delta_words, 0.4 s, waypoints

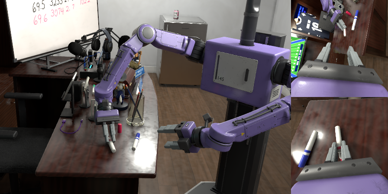R -110 669 1224, 21 73 -65, -95 0 -31, 16. L 98 541 1026, -75 34 57, 43 90 2, 54. Camera 690, 2 36 93, 100 -5 0

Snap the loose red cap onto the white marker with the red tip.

R right 2 up 38 near 3 cw 9 close 16 L left 4 down 4 tipnear 1 cw 1 tipleft 1
